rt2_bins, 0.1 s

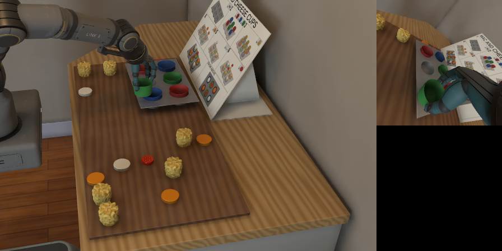R 475 69 96, -1 -1 -100, 67 74 -1, 50, tips 13 7 105, 18 69 106, 3 69 105. Base. Camera 286 -1123 788, 22 79 -57, 97 -25 3

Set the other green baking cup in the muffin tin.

0 132 142 128 129 128 134 144 128 128 128 128 128 128 128 128 128 128 128 128
